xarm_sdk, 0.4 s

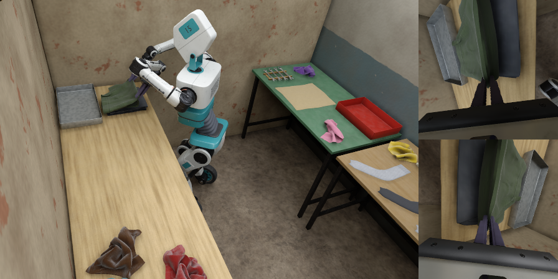R 576 -101 911, 44 39 -81, 61 53 59, 7. L 436 59 911, 44 39 -81, -61 -54 -58, 10. Base. Camera -455 1639 2134, 17 -74 -66, -94 -31 11
right.set_servo_cartesian([576.3, -101.3, 911.2, 144.0, 0.0, 131.3])
right.set_gripper_position(47)
left.set_servo_cartesian([436.5, 59.0, 911.5, -144.2, 0.1, -48.7])
left.set_gripper_position(67)
base.move(0.0, 0.0, 0.0)

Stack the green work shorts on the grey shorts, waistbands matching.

right.set_servo_cartesian([564.4, -114.0, 893.3, 146.3, 0.1, 131.3])
left.set_servo_cartesian([423.6, 46.2, 893.5, -145.8, 0.0, -48.7])
left.set_gripper_position(38)
base.move(-0.2, 0.0, 0.0)
